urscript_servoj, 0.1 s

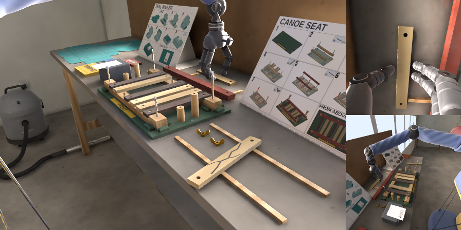R joints 105 2 -127 55 -67 32 -34, 987 3 845, 0 0 -100, -100 0 0, 44, tips 0 -34 177, 15 33 178, -15 32 178. Torso joints 592. Base. Camera 256 -957 1244, 42 80 -43, 86 -50 -8
servoj([1.8250, 0.0272, -2.2207, 0.9676, -1.1666, 0.5598, -0.5965])
rq_move(182)
set_thumb([0.000, -0.034, 0.177])
set_index([0.015, 0.033, 0.178])
set_middle([-0.015, 0.032, 0.178])
set_torso([0.592])
set_base([0.000, 0.000, 0.0000])

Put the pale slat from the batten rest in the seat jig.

servoj([1.8168, 0.0267, -2.2195, 0.9667, -1.1619, 0.5533, -0.5945])
rq_move(181)
set_index([0.015, 0.033, 0.177])
set_middle([-0.015, 0.031, 0.178])
